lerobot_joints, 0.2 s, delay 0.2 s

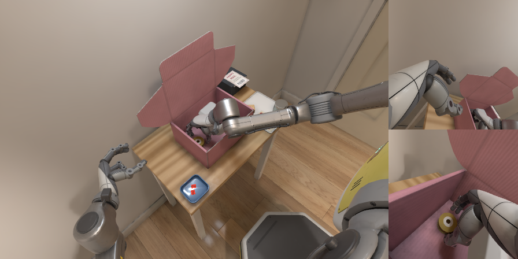R joints 32 13 -53 85 12 -60 51, 635 39 43, -4 16 -99, 96 27 0, 66, tips 12 10 134, 26 92 136, 7 91 135, -11 44 71. L joints 10 69 -33 97 -20 19 158, 608 321 284, 16 -93 -34, -99 -17 0, 65, tips 12 -10 134, 26 -91 136, 7 -91 135, -11 -43 71. Torso joints 832. Base. Camera 201 370 860, 48 -35 -81, -68 -73 -9
{"right_j1.pos": 32.3, "right_j2.pos": 13.5, "right_j3.pos": -53.1, "right_j4.pos": 85.4, "right_j5.pos": 12.4, "right_j6.pos": -59.8, "right_j7.pos": 51.4, "right_grip.pos": 63, "right_thumb_x.pos": 11.9, "right_thumb_y.pos": 9.8, "right_thumb_z.pos": 133.6, "right_index_x.pos": 25.8, "right_index_y.pos": 91.6, "right_index_z.pos": 135.6, "right_middle_x.pos": 6.9, "right_middle_y.pos": 91.4, "right_middle_z.pos": 135.3, "right_ring_x.pos": -10.7, "right_ring_y.pos": 43.6, "right_ring_z.pos": 71.0, "left_j1.pos": 10.2, "left_j2.pos": 68.5, "left_j3.pos": -32.6, "left_j4.pos": 97.1, "left_j5.pos": -20.5, "left_j6.pos": 18.7, "left_j7.pos": 157.8, "left_grip.pos": 62, "left_thumb_x.pos": 12.0, "left_thumb_y.pos": -10.5, "left_thumb_z.pos": 134.0, "left_index_x.pos": 25.7, "left_index_y.pos": -91.4, "left_index_z.pos": 135.7, "left_middle_x.pos": 7.0, "left_middle_y.pos": -91.1, "left_middle_z.pos": 135.3, "left_ring_x.pos": -10.6, "left_ring_y.pos": -43.1, "left_ring_z.pos": 70.9, "t1.pos": 831.5, "forward.pos": 0.0, "left.pos": 0.0, "turn_left.pos": 0.0}

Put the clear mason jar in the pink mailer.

{"right_j1.pos": 34.8, "right_j2.pos": 21.1, "right_j3.pos": -49.6, "right_j4.pos": 103.4, "right_j5.pos": 20.1, "right_j6.pos": -73.4, "right_j7.pos": 49.3, "right_grip.pos": 64, "right_thumb_x.pos": 12.1, "right_thumb_y.pos": 9.7, "right_thumb_z.pos": 133.7, "right_index_x.pos": 25.7, "right_index_y.pos": 91.8, "right_index_z.pos": 135.6, "right_middle_x.pos": 6.9, "right_middle_y.pos": 91.6, "right_middle_z.pos": 135.3, "right_ring_x.pos": -11.3, "right_ring_y.pos": 43.9, "right_ring_z.pos": 70.3, "left_j1.pos": 10.2, "left_j2.pos": 68.5, "left_j3.pos": -32.6, "left_j4.pos": 97.0, "left_j5.pos": -20.4, "left_j6.pos": 18.7, "left_j7.pos": 157.8, "left_grip.pos": 62, "left_thumb_x.pos": 12.2, "left_thumb_y.pos": -11.1, "left_thumb_z.pos": 133.9, "left_index_x.pos": 25.5, "left_index_y.pos": -91.7, "left_index_z.pos": 135.7, "left_middle_x.pos": 6.9, "left_middle_y.pos": -91.5, "left_middle_z.pos": 135.3, "left_ring_x.pos": -10.6, "left_ring_y.pos": -43.0, "left_ring_z.pos": 70.9, "t1.pos": 831.7, "forward.pos": 0.0, "left.pos": 0.0, "turn_left.pos": 0.0}
